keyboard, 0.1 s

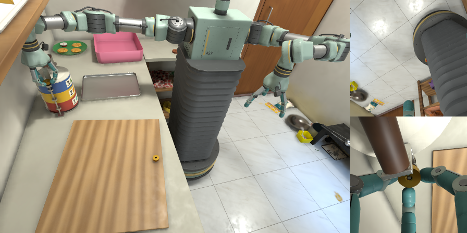R -502 522 699, 0 100 0, 88 0 -48, 23, tips 0 -22 146, 19 12 146, -13 7 143. L 438 495 640, 0 100 0, -98 0 -18, 142, tips 0 82 147, 71 -41 147, -71 -41 147. Base. Camera 732, 7 69 72, 99 -10 0

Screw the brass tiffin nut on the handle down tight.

R> e3 x16 index -1 -1 -1 middle 1 -1 -1
